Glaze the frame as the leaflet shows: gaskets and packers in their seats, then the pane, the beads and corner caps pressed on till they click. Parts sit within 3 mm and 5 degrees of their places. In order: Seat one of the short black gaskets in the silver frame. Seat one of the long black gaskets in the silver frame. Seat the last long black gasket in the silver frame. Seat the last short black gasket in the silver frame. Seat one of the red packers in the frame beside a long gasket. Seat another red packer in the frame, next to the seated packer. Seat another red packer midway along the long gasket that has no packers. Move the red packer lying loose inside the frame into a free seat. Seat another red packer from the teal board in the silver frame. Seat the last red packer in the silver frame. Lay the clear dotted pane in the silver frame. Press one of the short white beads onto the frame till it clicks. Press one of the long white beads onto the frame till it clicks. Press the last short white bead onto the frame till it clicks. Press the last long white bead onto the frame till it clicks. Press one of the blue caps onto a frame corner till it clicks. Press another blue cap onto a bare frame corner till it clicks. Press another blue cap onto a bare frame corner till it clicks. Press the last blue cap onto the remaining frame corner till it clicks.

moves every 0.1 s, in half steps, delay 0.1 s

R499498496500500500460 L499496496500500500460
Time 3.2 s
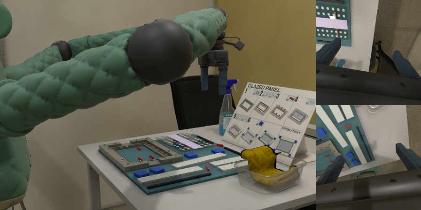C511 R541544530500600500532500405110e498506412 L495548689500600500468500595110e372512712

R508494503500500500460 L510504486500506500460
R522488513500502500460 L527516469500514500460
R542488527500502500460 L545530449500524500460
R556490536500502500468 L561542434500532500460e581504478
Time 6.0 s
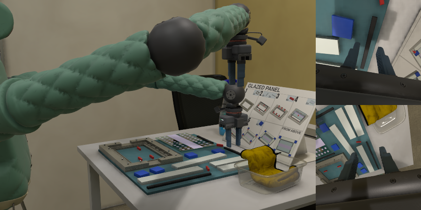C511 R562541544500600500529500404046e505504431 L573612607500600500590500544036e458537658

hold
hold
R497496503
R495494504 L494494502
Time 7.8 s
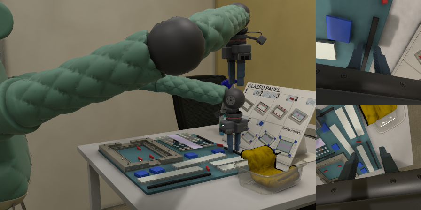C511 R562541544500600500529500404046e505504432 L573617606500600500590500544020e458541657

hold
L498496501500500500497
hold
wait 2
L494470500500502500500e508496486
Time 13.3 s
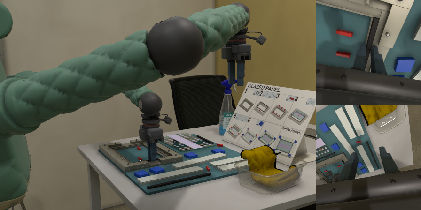C511 R562541544500600500529500404046e505504432 L490616581500600500544500410016e430536688

L497488499
L497474499
L504456494e507482491
L514444486e516474481
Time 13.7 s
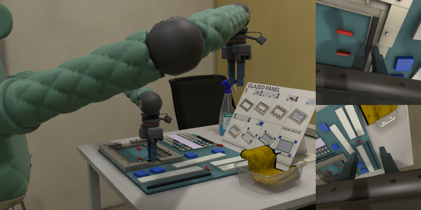C511 R562541544500600500529500404046e505504432 L490613580500600500544500410016e430534688

L533446468500500500520e534478466
L553464448e558492444
L568482432e572502430
L573494428e572506426
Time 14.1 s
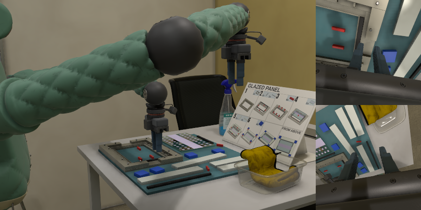C511 R562540544500600500529500404046e505504432 L499604572500600500544500410036e440529679

L574498429e571514422
L572498430e565514424
L572498430e562512421
L570498431
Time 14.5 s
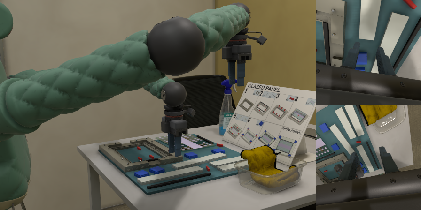C511 R562541544500600500529500404046e505504432 L513604559499600500544501410036e450530667

L570496431
L569496433
L548502446e540516431
L514510463
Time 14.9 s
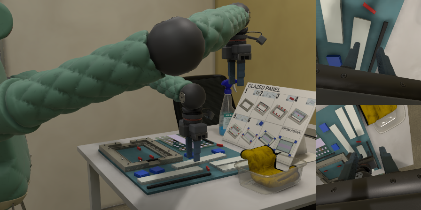C511 R562541544500600500529500404046e505504432 L530604543499600500544501410036e463532647

L491510482
L490504495
hold
hold
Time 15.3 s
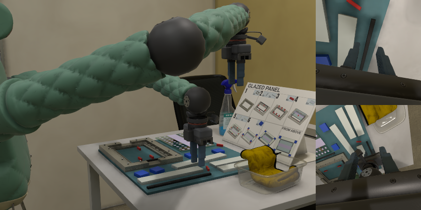C511 R562540544500600500529500404046e505504432 L530606540500600500544500410036e464532646

hold
L475514490
L454530481
L448534477
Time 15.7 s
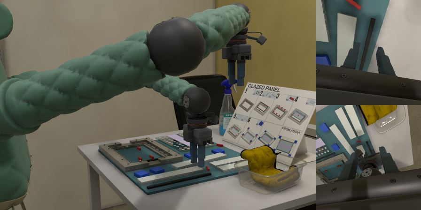C511 R562541544500600500529500404046e505504432 L527609538500600500544500410036e464534646

L456528480e506520493
L474514488e504510494
hold
L496498501
